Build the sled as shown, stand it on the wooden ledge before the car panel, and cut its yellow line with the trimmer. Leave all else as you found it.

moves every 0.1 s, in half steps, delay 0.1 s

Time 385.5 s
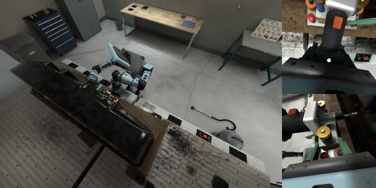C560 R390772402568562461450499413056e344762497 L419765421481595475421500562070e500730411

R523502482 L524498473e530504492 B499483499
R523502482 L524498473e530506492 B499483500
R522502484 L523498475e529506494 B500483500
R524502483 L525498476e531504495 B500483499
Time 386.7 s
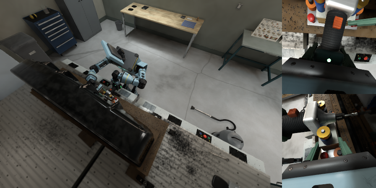C560 R390772402568562461450499413056e337759496 L419764421481595475421501562070e501734418

R519502484 L521498478e524504500 B500485500
R518502486 L520498480e524506500 B500485500
R518502486 L521498478e523510499 B500485499
R518502486 L519498477e522506501 B500486499
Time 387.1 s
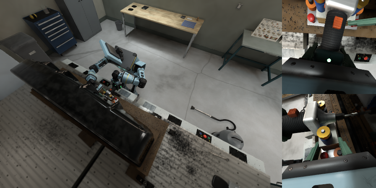C560 R390772402567562461450499413056e336759496 L419765421481595475421500562070e502735421

R515502486 L518498478e522506501 B500487500
R514502488 L515498479e522506501 B500487500
R514502488 L515498479e519506501 B500487500
R514502488 L514498481e518502503 B500488499
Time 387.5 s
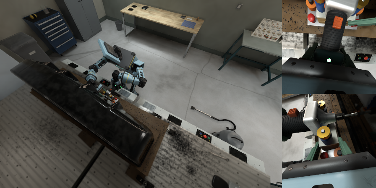C560 R390772402567563461450499413056e335758496 L419764421481595475422501562070e502737425

R511502488 L513498482e518502503 B500489499
R510502490 L511498481e516504502 B500490500
R508502489 L510498483e512506501 B500490500
R508502489 L510498483e512506501 B500490500
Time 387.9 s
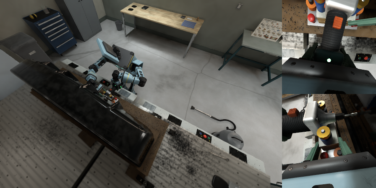C560 R390772402567563461450499413056e335757496 L419764421481595475422501562070e502738428

R507502490 L507498483e512506501 B500491500
R504502491 L506498485e509502501 B500492500
R503502492 L506500485e510500503 B500493499
R502502494 L505500486 B500494499
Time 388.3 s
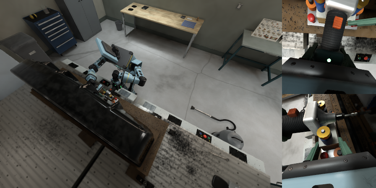C560 R390772402567563461450499413056e335756497 L419764421481595475421501562070e501739430

R499502494 L502498487 B500495500
R499502494 L499498487 B500495500
R496502495 L498498489 B499496500
R495502497 L498498489 B499497500
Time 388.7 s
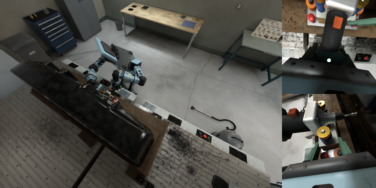C560 R390772402567563461450499413056e335756497 L419764421481595475421501562070e501739432

R494502498
L496498492 B501499500
R493502500
hold
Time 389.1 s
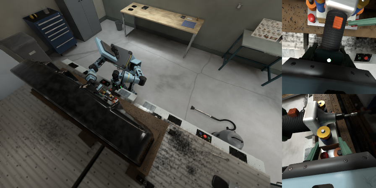C560 R390772402567563461450499413056e336756497 L419764421481595475422501562070e501739433

hold
R490502500500500500500 L492496497500498500500
R484504501 L486496495501498498500
R482504502503500500500 L485496494
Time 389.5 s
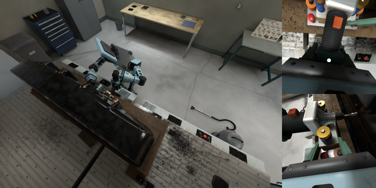C560 R390772402567562461450499413056e335756497 L419764421481595475421501562070e501739432

R480504503 L484498496
R478504504 L481498496
R475504507 L480498498
R471504509 L477498498
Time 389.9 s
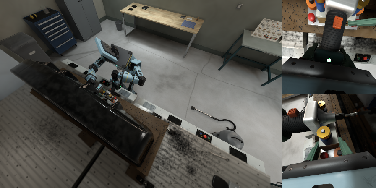C560 R389772403568562461450499413056e334757497 L418764422482595475421501561070e499739432

R471504509 L476498500
R471504509 L476498500
R471504509 L474498499
R471504509 L474498499
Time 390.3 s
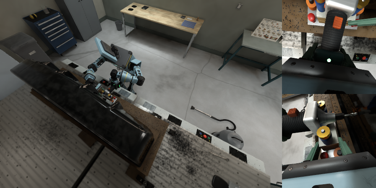C560 R385772405568562461450499413056e331757499 L414764424482595476421501561070e496738432

R471504509 L474498499
R471504509 L474498499
R471504509 L474498499
R470504511 L474498499
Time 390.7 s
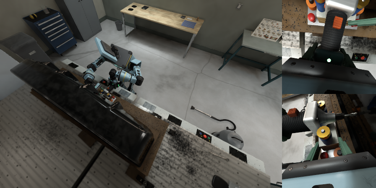C560 R382772407568562461450499413056e327758501 L411764426482595476421501561070e493737431

R470504511 L473498500
R471504509 L474498499
R471504509 L476498500
R471504509 L476498500
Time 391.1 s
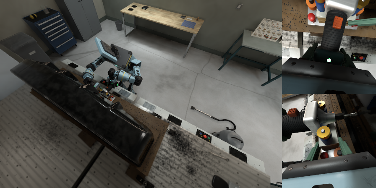C560 R379772409568562461450499413056e324759503 L407764429482595476421501561070e489736431

R471504509 L474498499
R471504509e482496514 L474498499
R471504509 L474498499
R471504509 L474498499
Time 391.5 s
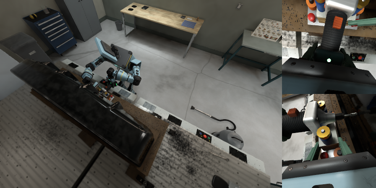C560 R375772411568562461450499413056e321759505 L404764431482595476421501561070e486736430

R471504509 L474498499e486496499
R471504509502502501500 L474498499e484492501
R471504509 L474498499e484494501
R471504509 L474498499e483498500
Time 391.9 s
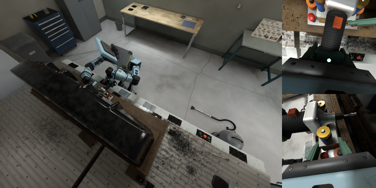C560 R372772413568562461450499413056e318759507 L401764433482595476421501561070e482735431

R471504509 L474498499e483498500
R471504509 L474498499e483496500
R471504509 L474498499e484494501
R471504509 L474498499e480498500
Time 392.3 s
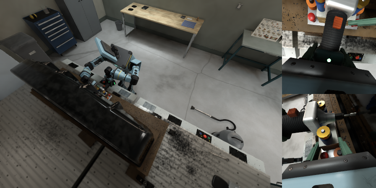C560 R368772415568562461450499413056e315760509 L397764435482595476421501561070e479734431

R471504509 L474500499e483500500
R471504509 L474500499e484498501
R471504509 L474498499e483494503
R471504509 L474498499e482496502
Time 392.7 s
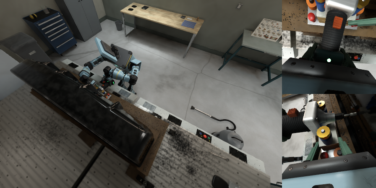C560 R365772417568562460450500413056e313760511 L394764437482595476421501561070e475733431

R471504509 L474498499e482498502
R471504509 L474498499e486496502
R473504510 L474498499e486496502
R473504510 L474498499e482500502
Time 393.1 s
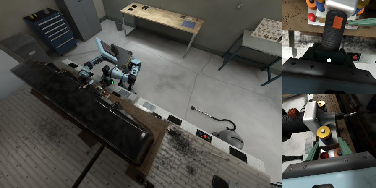C560 R361772419568562461450500413056e311761513 L390764439482595476421501561070e472732432

R473502510 L474500499e484500501
R473502510 L475500497e486498502
R474502509 L475498497e483498503
R475504507 L478498496e484502501
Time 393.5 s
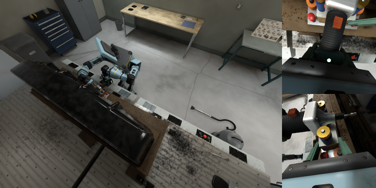C560 R358772421568562460450500414056e309761516 L387764441482595476421501561070e468731432

R478504506 L479498495e490502500
R482504504 Le496496502
hold
hold
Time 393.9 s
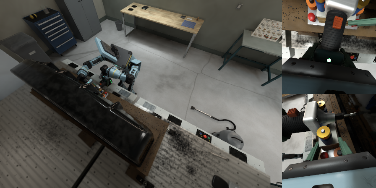C560 R356772423567562460450500414056e307761517 L385764442482595476421501561070e466731433

L490500490
hold
R486504502 L489500492
R482504504 L485500494
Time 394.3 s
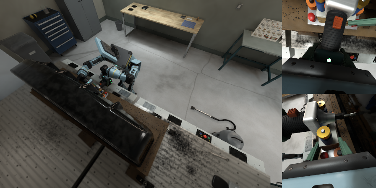C560 R356772423567562460450500414056e307761517 L385764442482595476421501561070e466731433

R478504506 L481500496
R475504507 L478500496
R474504509 L477498498
R474504509 L477500498
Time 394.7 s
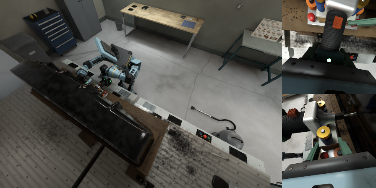C560 R354772424567562461450500413056e306761518 L383764443482595476421501561070e464731433

R474504509 L477500498
R473504510 L476500500
R471504509 L476500500
R473504510 L476498500
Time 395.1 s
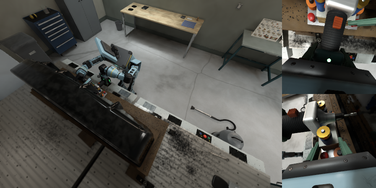C560 R350772426567562461450500413056e305762520 L379764445482595475421501561070e460730434

R473504510 L476498500
R473504510 L476500500
R473504510 L476500500
R474504509 L477500498
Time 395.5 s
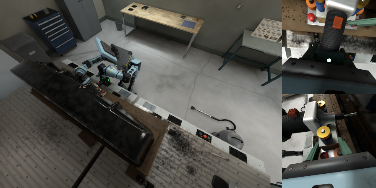C560 R347772428567562461450500413056e303762522 L376764447482595476421501561070e456730435

R474504509 L477500498
R473504510 L476500500
R473504510e490494515 L476498500
R473504510 L476498500
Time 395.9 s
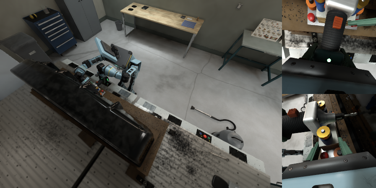C560 R344772430567562461450500413056e302763524 L372764449482595476421501561070e453729437

R473504510 L477500498
R473504510 L477500498
R473504510 L477500498
R473504510 L476500500
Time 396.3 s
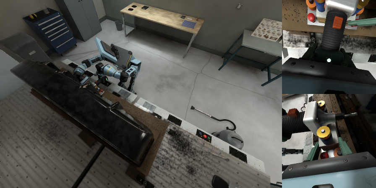C560 R340772432567562461450500413056e300762526 L369764451482595476421501561070e449729438

R473504510 L476500500
R473504510 L477498498
R473504510 L477498498
R473504510 L477500498
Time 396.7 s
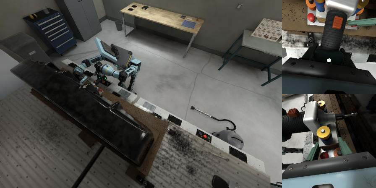C560 R337772434568562461450500413056e299763528 L366764453482595476421501562070e446729440

R473504510 L477500498
R473504510 L477500498
R473504510 L477500498
R473504510 L477500498
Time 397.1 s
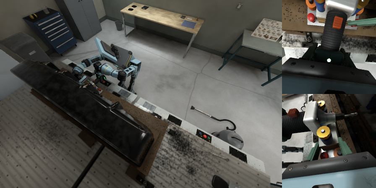C560 R333772436568562461450500413056e297763530 L362764455482595476421501562070e442729441

R473504510 L477500498e486496509
R473504510 L477498498e486498509
R473504510 L477498498e483500510
R473504510 L477500498e486498509
